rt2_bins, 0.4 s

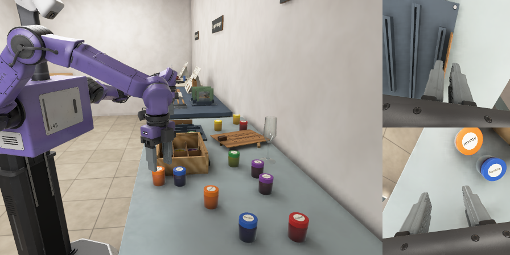R 580 -140 109, 0 0 -100, 40 92 0, 51. L 363 547 83, 0 0 -100, -37 93 0, 14. Base. Camera 857 -769 434, -26 92 -30, 96 27 -1

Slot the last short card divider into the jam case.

0 128 128 128 128 128 128 116 127 128 126 128 128 128 218 128 128 128
